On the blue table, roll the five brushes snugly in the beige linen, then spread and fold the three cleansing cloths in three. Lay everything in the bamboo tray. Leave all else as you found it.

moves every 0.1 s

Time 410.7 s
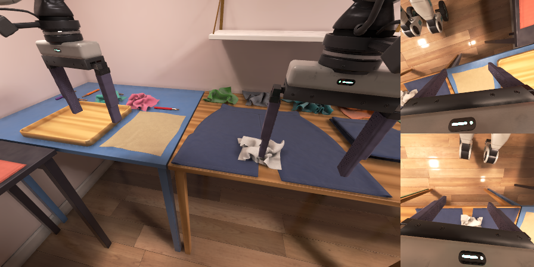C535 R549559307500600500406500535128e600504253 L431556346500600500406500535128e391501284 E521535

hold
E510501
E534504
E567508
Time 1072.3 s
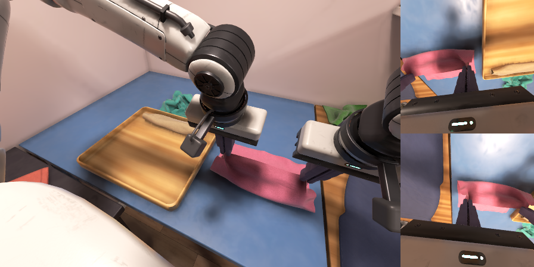C542 R559582300516593534409500542003e608509233 L517582320516593534409500542003e439493317 E532542

R491518482498500501500 L491518482498500501500
R492516483498500501500 L492517483
R494514485498500501500 L493515485499500501500e507499500
R495512488 L494511488e506499499
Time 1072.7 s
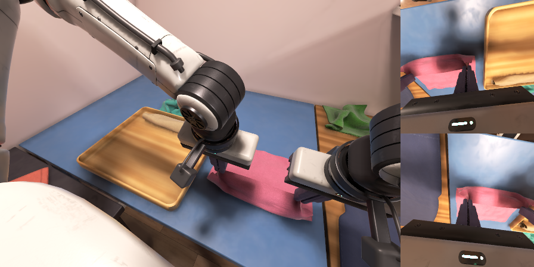C542 R556589293515594532409500542003e609512234 L514589312515594532409500542003e442493318 E532542

R496509492499500500500 L497507492499501501500e503500500
R498504496499500500500 L498504496e501500501
hold
hold
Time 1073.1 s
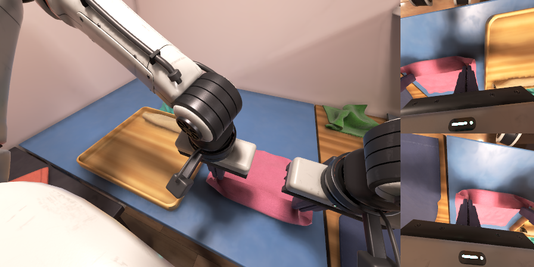C542 R555592291514594531409500542003e609512234 L513591310515594531410500543003e443493318 E532542

R500500500
hold
R500500499500497500500 L499500499499502501500
R499501498499494500500 L499501498499505501500
R498501497499491500500e503499495 L499502497499509501500
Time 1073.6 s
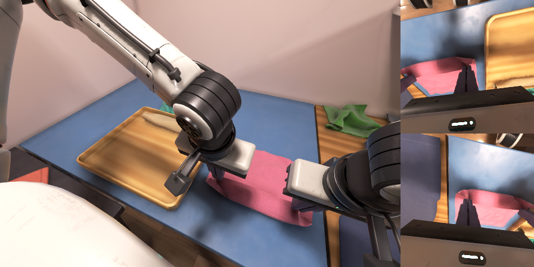C542 R554592290513594531407500538003e610513233 L513592310515594530411500546003e442494318 E532542

R498501496499488500500 L499502496498512502500
R498502495499486500500 L498502495497514503500
R498503495498485500500 L498502494497515503500
R497502495498485500500 L497503494497515503500
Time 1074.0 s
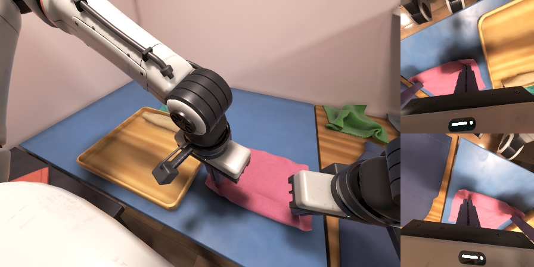C542 R553593288506595531402500518003e613514230 L512593307517596523422499563003e438497320 E532542

R497502494498485499500 L497503494497516503500
R498502493498485499500 L497502495498516503500
R498502493498484500500 L497502495498515504500
R498503494498484500500 L497503494497516504500e496504502
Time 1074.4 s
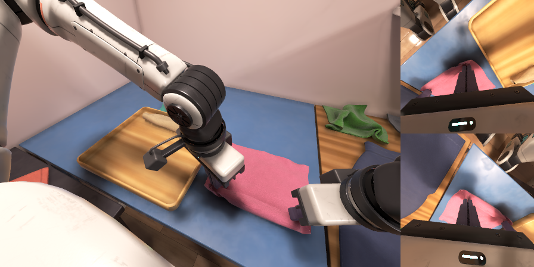C542 R551593286498595530400500494003e616517226 L511594305518597515440499580003e435500321 E532542

R499503494498485499500 L496503494497516504500
R498503493498485499500 L495502494498516503500
R498503492498484499500e503503495 L495503494499516503500
R499503492498484499500e503501494 L494503493500516503500
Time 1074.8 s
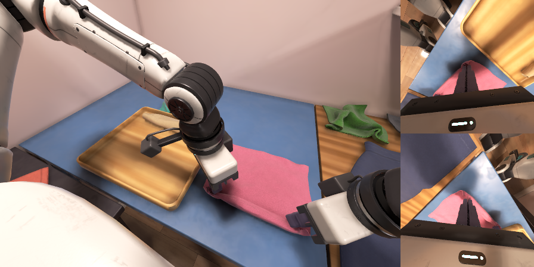C542 R550594283491596527405500470003e618519224 L510595302517598507461501592003e433503322 E532542

R499503492499484498500 L494503493500516503500
R499503491499484498500 L493503493500516504500
R500503490498484498500 L493504493500516504500
R500503490498484498500 L493504493501516503500
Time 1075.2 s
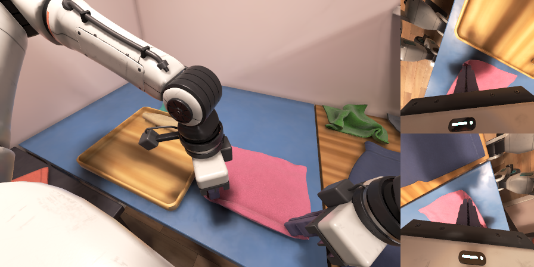C542 R548595280486596523415500448003e619521222 L509596298516599502484500599003e433505323 E532542

R500503490498485498504 L492504493501516503500e502500500
R500504490498485498500 L491503493500516504500e503499500
R501504490498484498500 L491503493500516504500
R501503491498485497500 L492504494501515504500
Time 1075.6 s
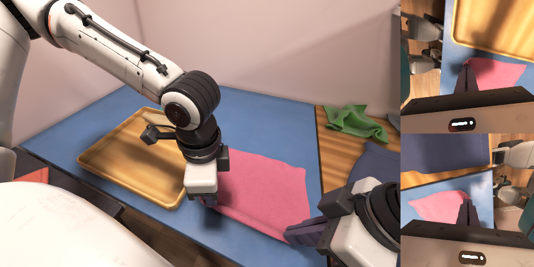C542 R546597276481596519430500429003e620523221 L508597295514599498508501600003e433506324 E532542

R502503492499487497500 L492504495501514504500
R502503493499490498500 L493503496501511503500
R503502494498493498500 L493502497501508503500
hold
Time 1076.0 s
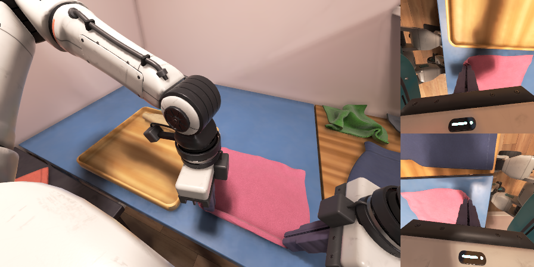C542 R545597274478596515442500418003e621524220 L507598292512599497525500597003e434507325 E532542

hold
hold
R504501498
R503501498 L496501501
R503501499 L497501500
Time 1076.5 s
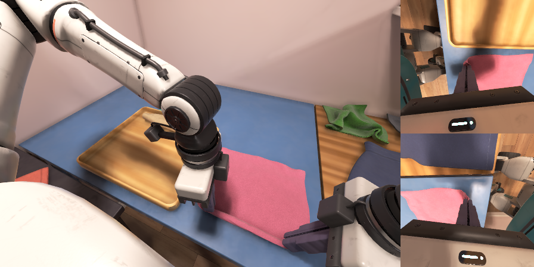C542 R545597274478597515443500418003e620524221 L507598292512599497526500597003e434507325 E532542

R502500500 L499500500
R501500500499500498500 L500500500
R500499500 L500499500
R500498500 L500498500500501501500
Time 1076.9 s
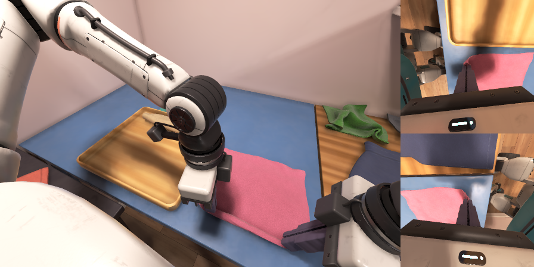C542 R544597274480597514443500418002e620524222 L507597292511599497526500597003e436506325 E532542

R500497500500499499500 L500497500
R500496500 L499497500501501501500
R500496500499499499500 L499496500501501501500
R500496499499499499500 L499496499500501501500
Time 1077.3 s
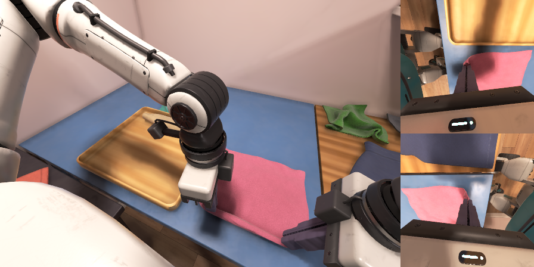C542 R544595275480597514445500417002e619523223 L507596292510599497528500596003e436505324 E532542

R500496499500499500500 L499496500500501501500
R501497500500499500500 L500497500
R501498500 L500498500
L499499500500501500500
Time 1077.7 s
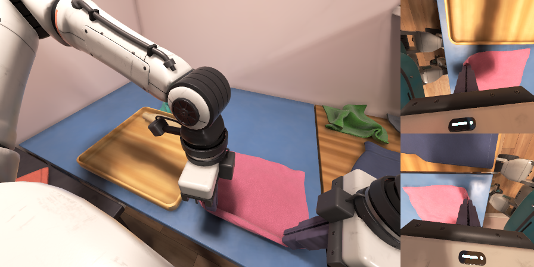C542 R544594275479597513446500416002e619523222 L508595292510599497529500596003e436505324 E532542

hold
hold
hold
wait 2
R500500499500500500510 L499499500501500501510
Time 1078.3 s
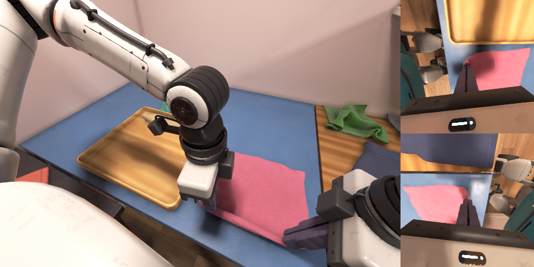C542 R544594274479597514446500416002e619523222 L507594291510599496530500596003e435505324 E532542

R500499499500500500506 L499499499501500501506
R501499499499500499510 L499499499500499500510
R500499499e499496501 L499499499
R499499499500500500512e499495499 L499499499500500500506
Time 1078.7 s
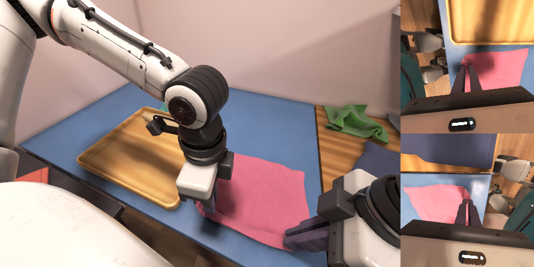C542 R544594274480597513446500416007e619522222 L507594291510599497529500596016e435505324 E532542

R500499498 L499499499
R500498498500500500516 L499499499500501500504
R500497498500499500500 L498498499
R500497497500498500500 L497496499500501501500
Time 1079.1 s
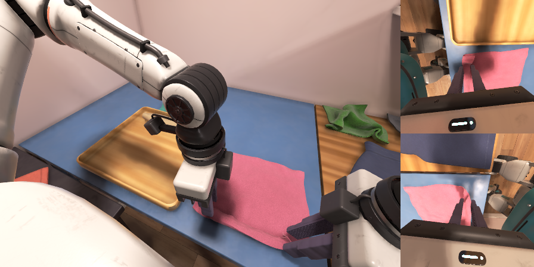C542 R544593273480597513447500415023e619521222 L506593291510599497530500595023e435505324 E532542

R501495496500498500500 L497495499500502501500
R502494496500497500500 L497494498500503501503e498495497
R502494496500497500500 L495494498500503501500
R502494496500497500503 L495494500501503501500
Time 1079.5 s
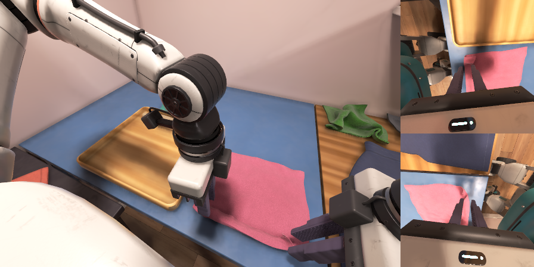C542 R545590271479597512450500413023e620520220 L504590290508600497534500594026e433503323 E532542

R503493497499497499500 L495493501501504501500
R505493498499497499500 L496492501500504501500
R505492499499496499500 L496492503500503500500
R506492499500496499500 L496493504500503501500
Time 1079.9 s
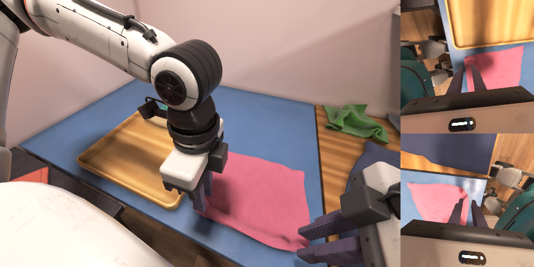C542 R547587270480597510455500411026e620519218 L502587291507600497539500592026e430503322 E532542

R505493499500497499500 L496493504500503501500
R505495499499498499500 L497494503
R503496500499499499500 L497496503500502500500
R502497500 L498498502
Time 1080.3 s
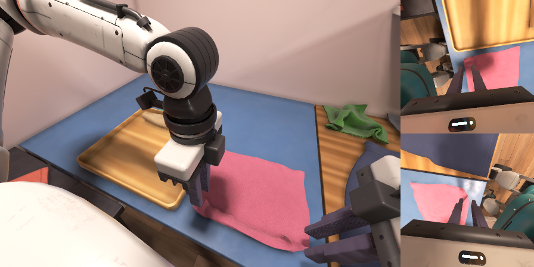C542 R549584270481598509458500409026e620519217 L501585292507600496542500591026e428503322 E532542

hold
hold
hold
R500503503499499499500 L501503502501500501500
R500507506499499497494 L503506505501500502494
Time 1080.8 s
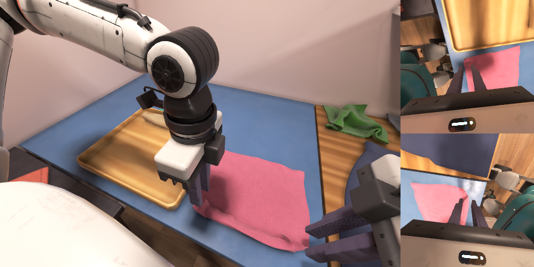C542 R549585271482598508458500409026e620518218 L501585293506600497542500591026e429503322 E532542

R500511510498500496500 L506510509
R499513513497500495493 L507512511500500502493
R499515515497500495500 L508514512501500503500e514501505
R499515515498500495493 L508515513501500503500e516501504
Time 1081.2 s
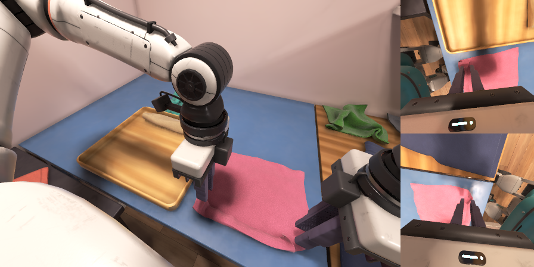C542 R548590276488599504458499409019e616519227 L504590297502600498542501591019e434505324 E532542

R500515514498500495500 L507514512501500502494e513503504
R500514511498500496500 L506513510501500501500
R500512507499500497500 L504512507
R501510505 L503511504
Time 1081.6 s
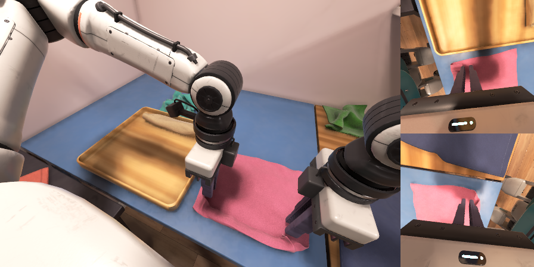C542 R548597281495600501458498409012e611520235 L507597301500600498542502591013e439507325 E532542

R501509503 L502509503
R501508502 L501508502
R500506501 L500506501
R500504501 L500505501
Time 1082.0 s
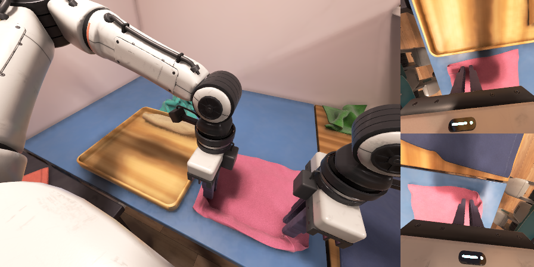C542 R549600282495600501458499409012e611522236 L507600303500600499542501591013e440509326 E532542

hold
hold
hold
R500500500500500500503 L500501499500500501503
R499500499500500500512 L499501498500500501512
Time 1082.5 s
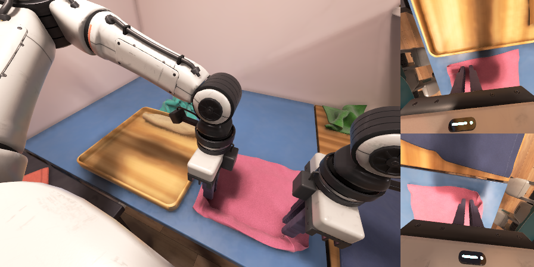C542 R549601282495600501458499409012e611522236 L507601303499600499542501591013e441509327 E532542

R499500497 L499501497
R498500496500500500522 L498501495500500500523
R498500495e499496499 L498501495
R498500495500500500510 L497501495499500500510
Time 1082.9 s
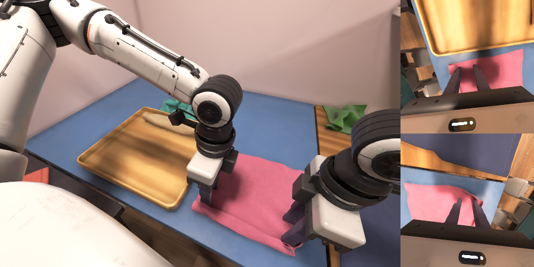C542 R548601280495600501458499409034e611521236 L507601301499600499542501591036e441508326 E532542

R498500495 L497501494499500500500
R498500495500500500510 L497501494500500500510
R498500495 L497501494
R498500495500500500509 L497501494499500500511
